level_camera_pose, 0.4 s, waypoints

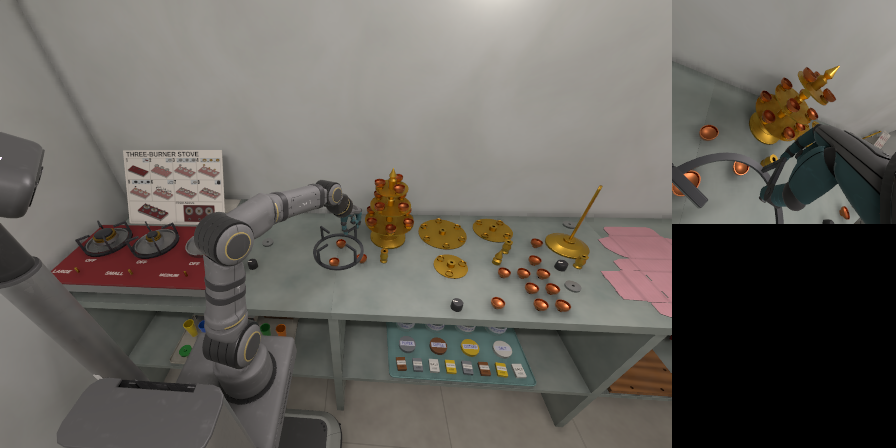R 26 615 761, -2 100 -1, 74 2 68, 24, tips 13 13 105, 12 63 105, 6 38 53. Base. Camera 1678, -3 61 79, 100 4 0
R506654440498600499574502568024t500500500i500500500m500500500 B500500500

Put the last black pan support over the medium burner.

R497649443498600498574503568009t504540485i507462484
